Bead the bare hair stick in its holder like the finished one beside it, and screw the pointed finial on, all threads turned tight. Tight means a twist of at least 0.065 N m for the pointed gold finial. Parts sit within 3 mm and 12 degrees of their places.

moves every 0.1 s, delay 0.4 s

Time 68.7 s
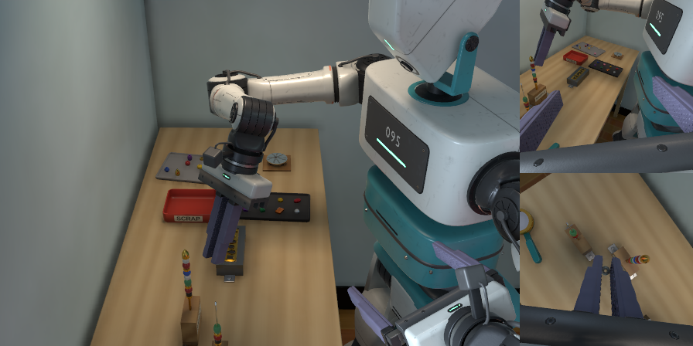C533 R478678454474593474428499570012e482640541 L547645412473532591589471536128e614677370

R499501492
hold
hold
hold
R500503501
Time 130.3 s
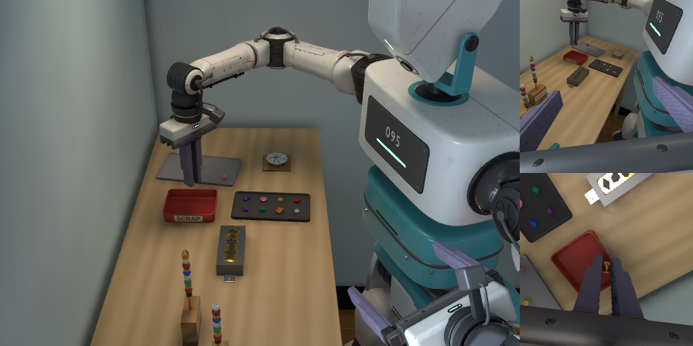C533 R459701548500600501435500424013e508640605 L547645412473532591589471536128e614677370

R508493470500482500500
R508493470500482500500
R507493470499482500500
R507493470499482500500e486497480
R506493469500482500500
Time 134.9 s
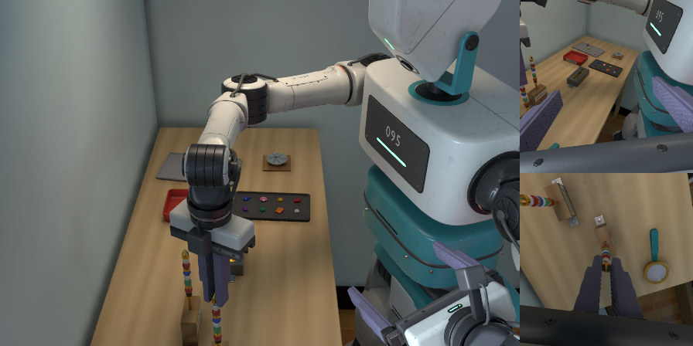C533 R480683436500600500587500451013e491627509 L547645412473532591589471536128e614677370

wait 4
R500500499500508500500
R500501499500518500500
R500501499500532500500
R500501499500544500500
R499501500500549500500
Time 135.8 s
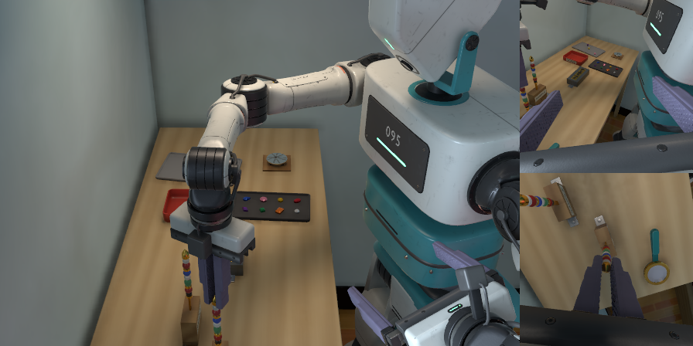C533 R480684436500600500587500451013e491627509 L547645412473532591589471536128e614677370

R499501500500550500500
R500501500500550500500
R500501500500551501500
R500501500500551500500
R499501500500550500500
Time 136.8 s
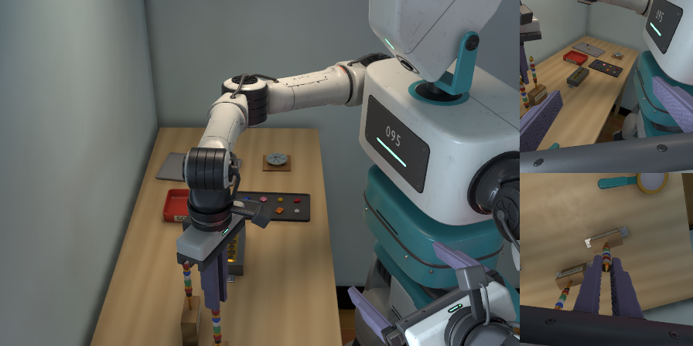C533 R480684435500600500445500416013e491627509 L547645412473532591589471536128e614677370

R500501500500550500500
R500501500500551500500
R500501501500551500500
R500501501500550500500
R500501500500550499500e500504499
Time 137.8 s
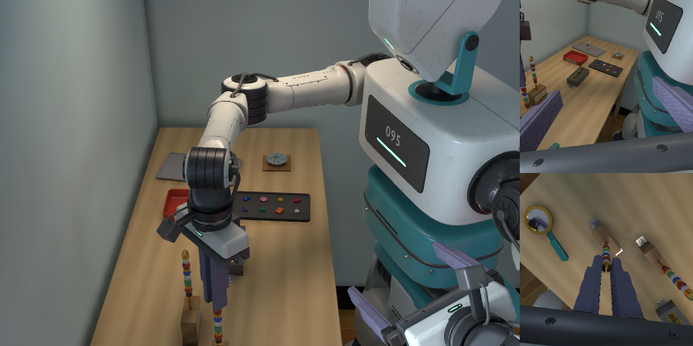C533 R480684435500600499435500576013e491627509 L547645412473532591589471536128e614677370

R500500500500551500500
R500500499500550500500
R500500500500550500500
R500500500500551500500
R500500500500547500500
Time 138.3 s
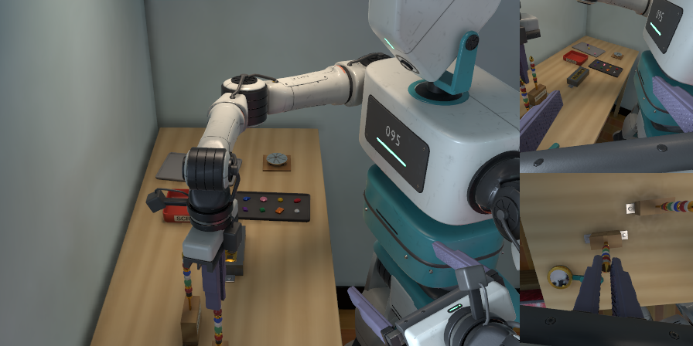C533 R480684435500600500536500593013e491627509 L547645412473532591589471536128e614677370

R500500500500529500500
hold
hold
hold
R500500500500500500510
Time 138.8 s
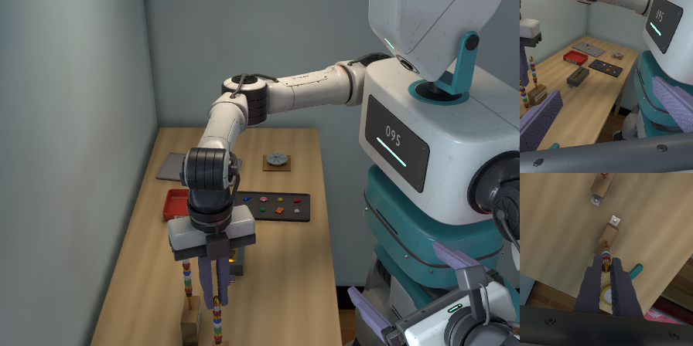C533 R480684435500600500597500525013e491627509 L547645412473532591589471536128e614677370

R500500500500500500509
hold
hold
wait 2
R500500500500496500500
R500500500500488500500
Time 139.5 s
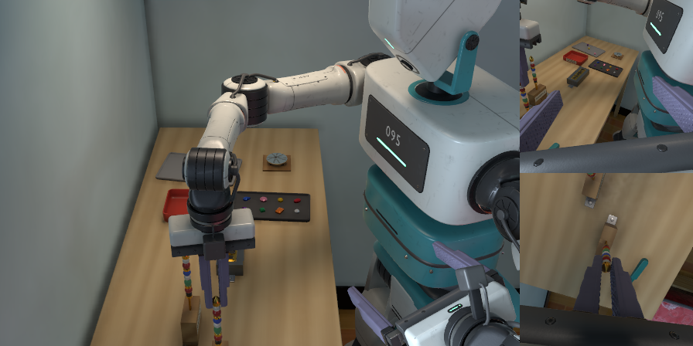C533 R480684435500600500599500517015e491627509 L547645412473532591589471536128e614677370

R500500500500475500500
R500500500500459500500
R500500500500449500500
R500500500500446500500
R500500500500446500500
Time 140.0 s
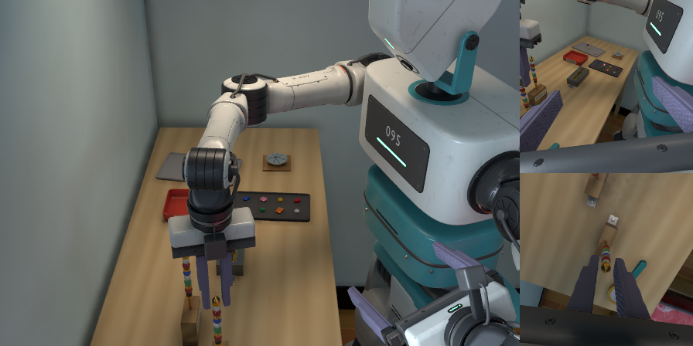C533 R480684435500600500597500525022e491627509 L547645412473532591589471536128e614677370

R500500500500446500500
R500500500500446500500
R500500500500446500500
R500500500500446500500
R500500500500446500500
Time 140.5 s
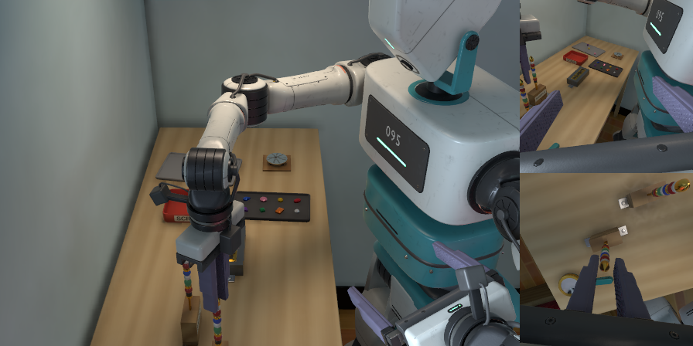C533 R480684435500600500538500593022e491627509 L547645412473532591589471536128e614677370

R500500500500446500500
R500500500500446500500
R500500499500446500500
R500500499500446500500
R500500500500446500500
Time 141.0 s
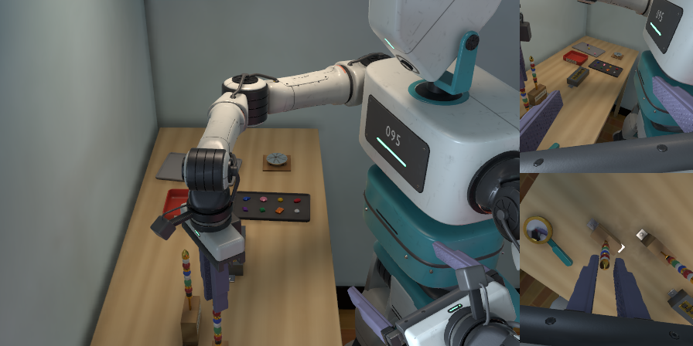C533 R480684435500600500448500585022e491626509 L547645412473532591589471536128e614677370

R500500500500446500500
R500500500500446499500
R500500500500446499500
R500500500500446500500
R500500500500446500500
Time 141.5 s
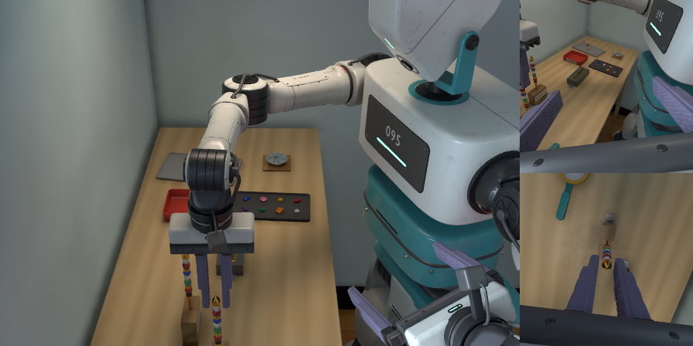C533 R480684435500600500400500498022e491626509 L547645412473532591589471536128e614677370

R500500500500446500500
R500500500500446500500
R500500500500446500500
R500500500500446500500
R500500500500446500500
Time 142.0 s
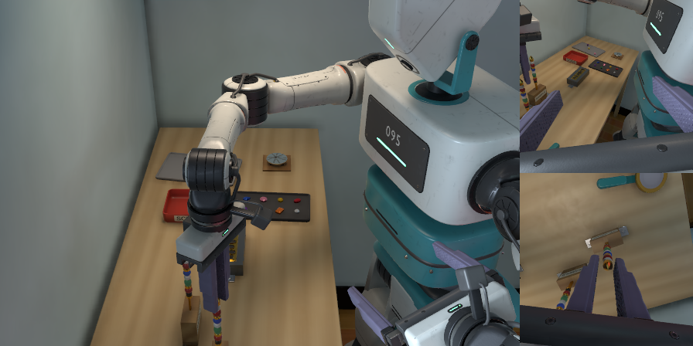C533 R480684435500600500461500408022e491626509 L547645412473532591589471536128e614677370

R500500501501446500500
R500500501501458500500
R500500500500480500500
hold
hold
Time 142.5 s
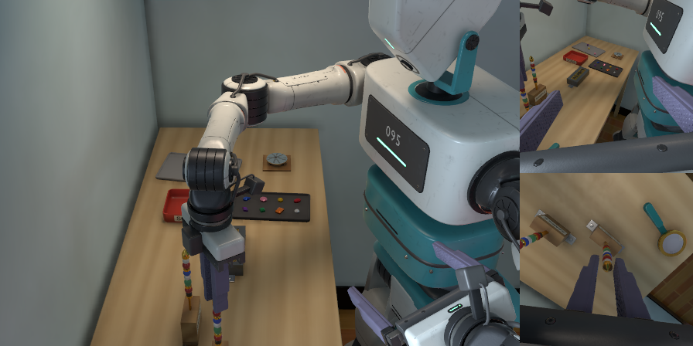C533 R480684435500600500560500420022e491626509 L547645412473532591589471536128e614677370

R500500500500500500478
hold
hold
hold
hold
hold
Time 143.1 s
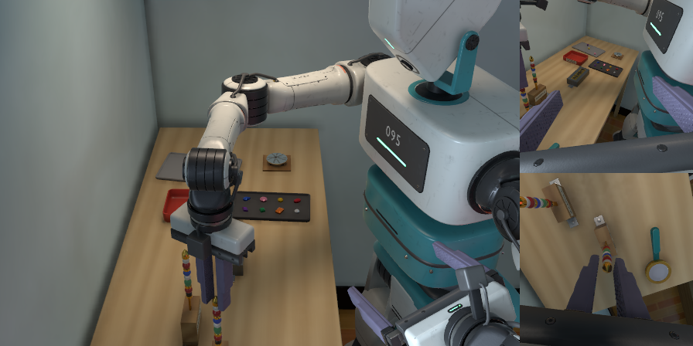C533 R480684435500600500586500448022e491626509 L547645412473532591589471536128e614677370

R500500500500505500500
R500500500500512500500
R500500500500525500500
R500500500500541500500e500504499
R500500500500551500500
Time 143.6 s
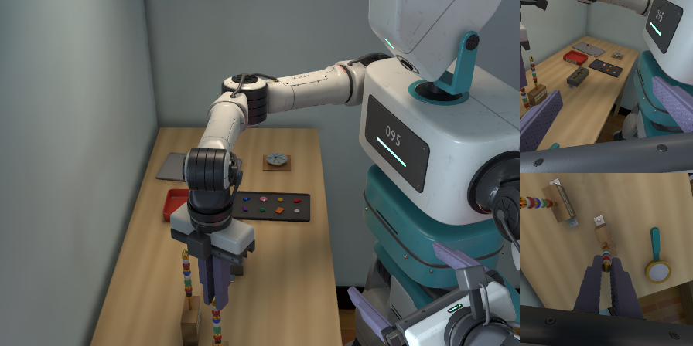C533 R480684435500600500586500448013e491626509 L547645412473532591589471536128e614677370

R500500500500554500500
R500500500500554500500
R500500500500554500500
R500500500500554500500
R500500500500554500500
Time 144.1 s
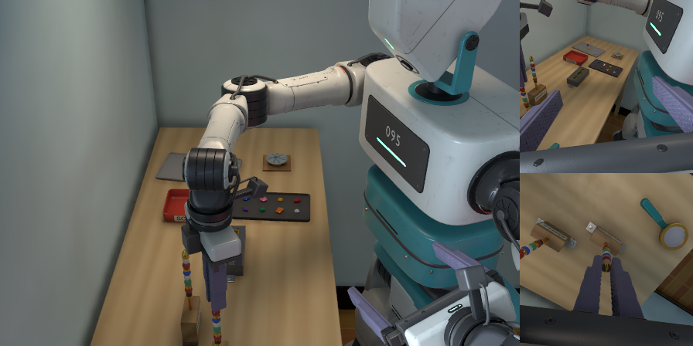C533 R480684435500600500532500405013e491627509 L547645412473532591589471536128e614677370

R500500501500554500500
R500500501500554500500
R500500500500554500500
R500500500500554500500
R500500500500554500500
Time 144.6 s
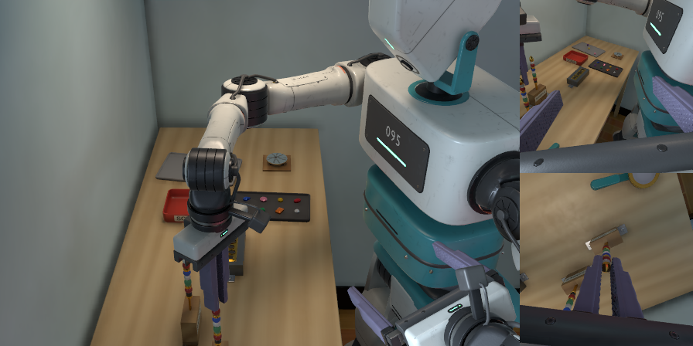C533 R480684435500600500434500425013e491627509 L547645412473532591589471536128e614677370

R500500500500554500500
R500500500500555500500
R500500500500555500500
R500500500500554500500
R500500501500554500500
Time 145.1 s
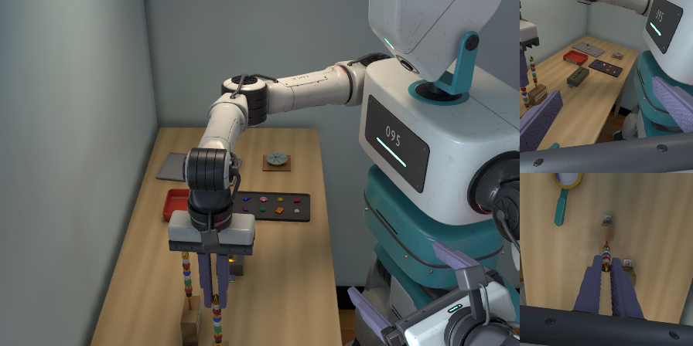C533 R480684435500600500402500519013e491627509 L547645412473532591589471536128e614677370

R500500501500554500500
R500500500500554500500
R501500500501554500500
R501500500501554500500e501503499
R501500500500554500500
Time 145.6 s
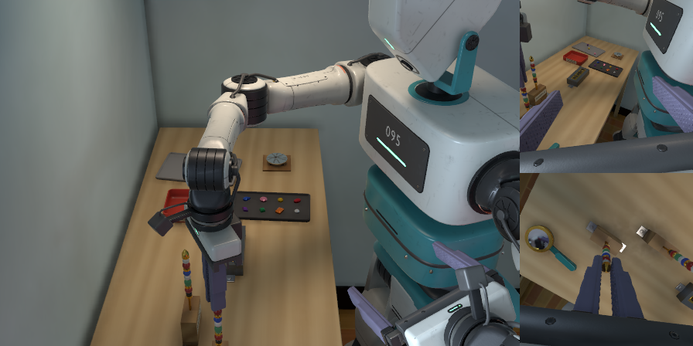C533 R480684435500600499458500591013e491627509 L547645412473532591589471536128e614677370

R500500500500554500500
R500500500500554500500
R500500500500554500500
R500500500500542500500
R500500500500520500500
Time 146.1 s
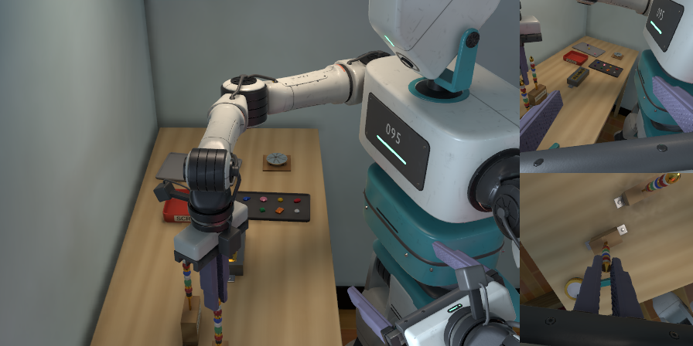C533 R480684435500600500565500576013e491627509 L547645412473532591589471536128e614676371

hold
hold
hold
hold
hold
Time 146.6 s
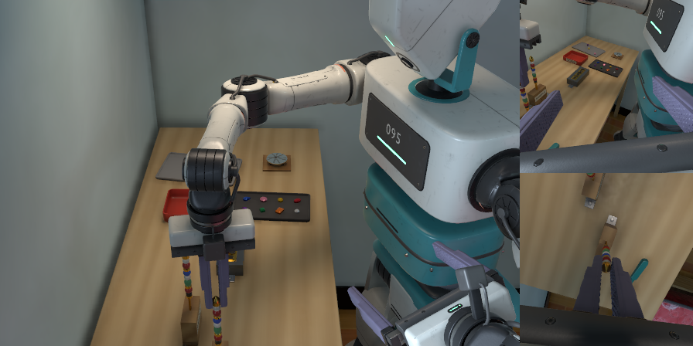C533 R480684435500600500599500516013e491627509 L547645412473532591589471536128e614676371

hold
hold
R500500501500500500510
R500500501500500500509
R500500500
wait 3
R500500500500496500500
R500500500500488500500
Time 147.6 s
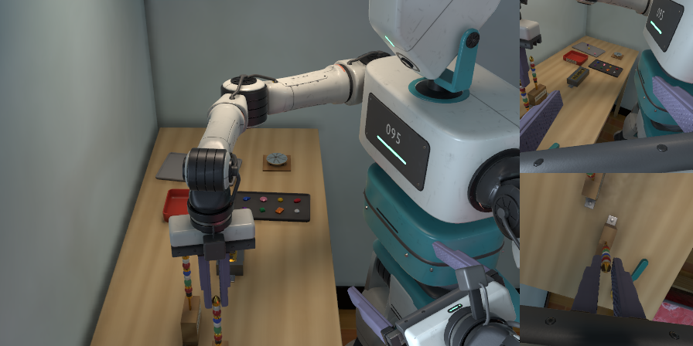C533 R480684435500600500599500516015e491627509 L547645412473532591589471536128e614676371

R500500500500475500500
R500500500500459500500
R500500500500449500500
R500500500500446500500
R500500500500446500500
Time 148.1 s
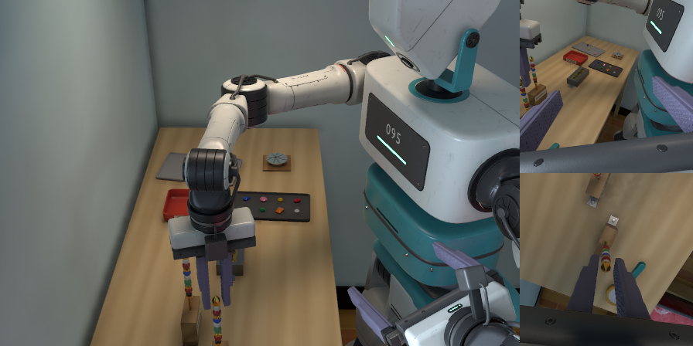C533 R480684435500600500597500525022e491627509 L547645412473532591589471536128e614676371

R500500500500446500500
R500500500500446500500
R500500500500446500500
R500500500500446500500
R500500500500446500500
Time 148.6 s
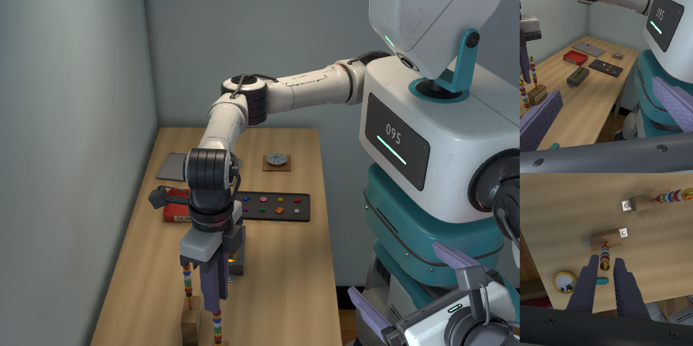C533 R480684435500600500528500596022e491627509 L547645412473532591589471536128e614676371

R500500500500446500500
R500500500500446500500
R500500500500446500500
R500500500500446500500
R500500500501446500500
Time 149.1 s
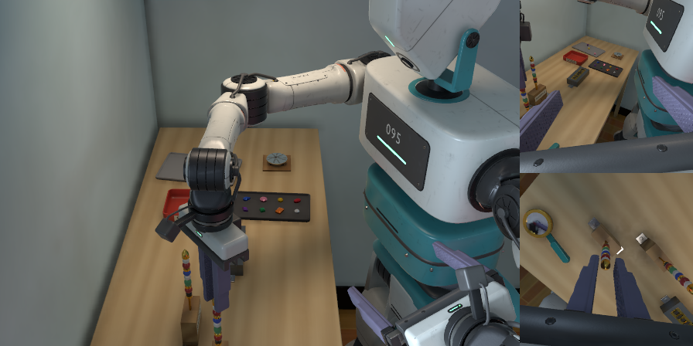C533 R480684435500600500431500573022e491626509 L547645412473532591589471536128e614676371

R500500500501446500500
R500500500500446499500
R500500500500446499500
R500500500500446500500
R500500500500445500500
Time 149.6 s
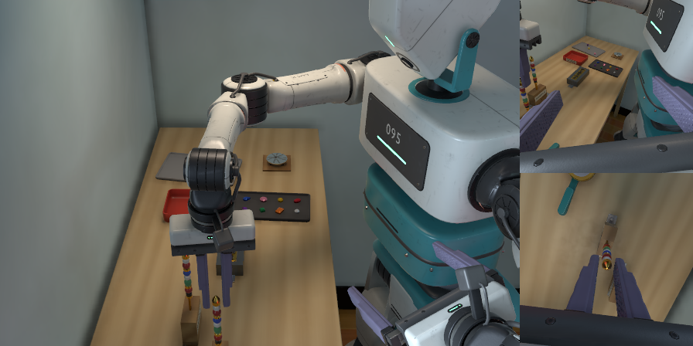C533 R480684435500600500403500477022e491626509 L547645412473532591589471536128e614676371

R500500500500446500500
R500500500500446500500
R500500500500446500500
R500500500500446500500
R500500500500446500500
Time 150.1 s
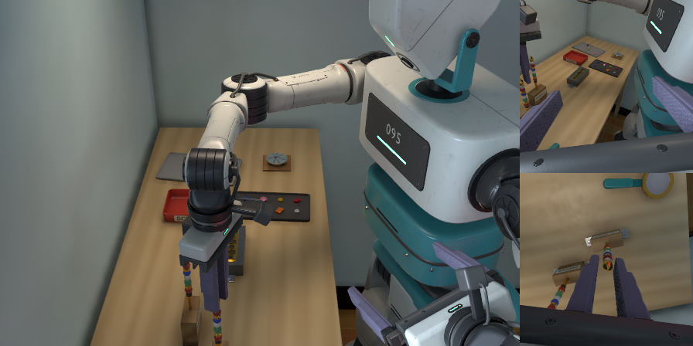C533 R480684435500600500471500404022e491626509 L547645412473532591589471536128e614676371

R500500500500446500500
R500500500500458500500
R500500500500480500500
hold
hold
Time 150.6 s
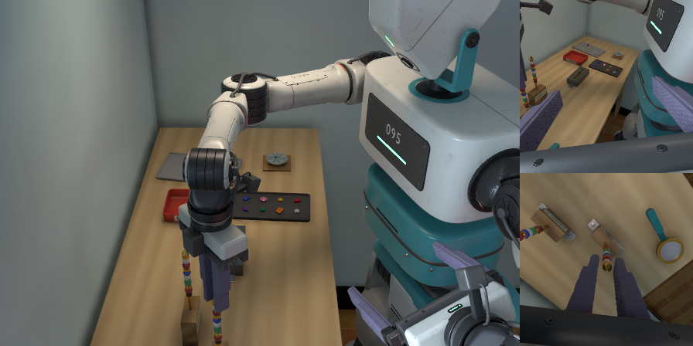C533 R480684435500600500568500427022e491626509 L547645412473532591589471536128e614676371

R499500500500501500478
hold
R500500500
hold
hold
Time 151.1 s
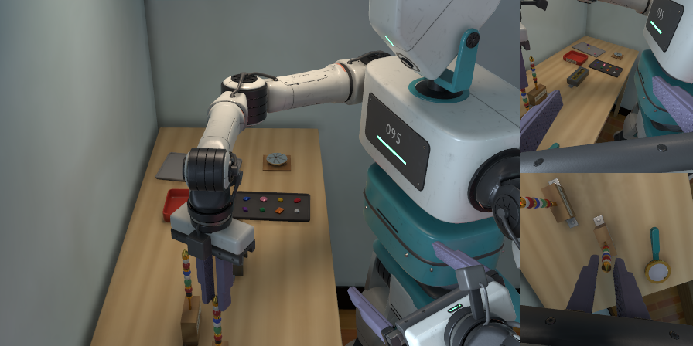C533 R480684435500600500586500448022e491626509 L547645412473532591589471536128e614676371

hold
R500500500500504500500
R500500500500512500500
R500501500500525500500
R500501500500541500500
R500501500500551500500
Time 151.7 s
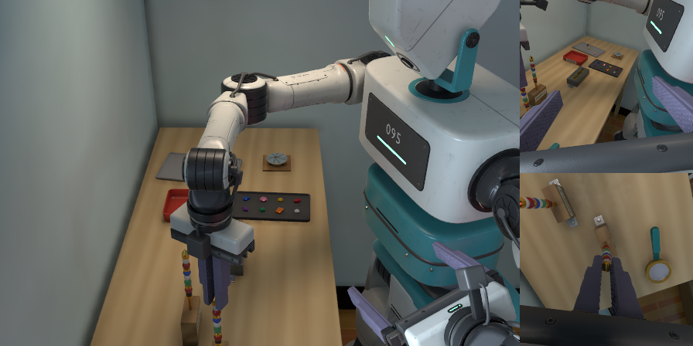C533 R480684435500600500585500448012e491626509 L547645412473532591589471536128e614676371

R500500501500554500500e500503498
R500500501500554500500
R500500500500554500500
R500500500500554500500
R500500500500554500500
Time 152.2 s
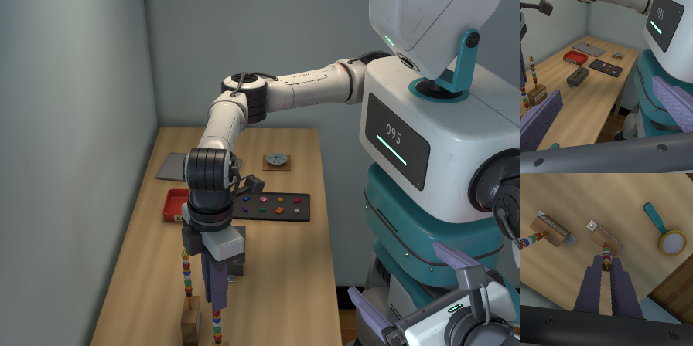C533 R480684435500600500541500409012e491626509 L547645412473532591589471536128e614676371

R500500500500554500500
R500500500500554500500
R500500500500554500500
R500500501500554500500
R500500501500554500500
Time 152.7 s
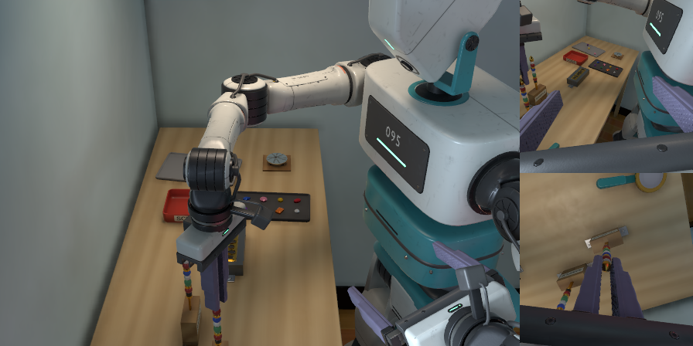C533 R480684435500600500442500418012e491627509 L547645412473532591589471536128e614677370

R500500500500554500500
R500500500500554500500e500502498
R501500500500554500500
R501500500500554500500
R500500500500554500500
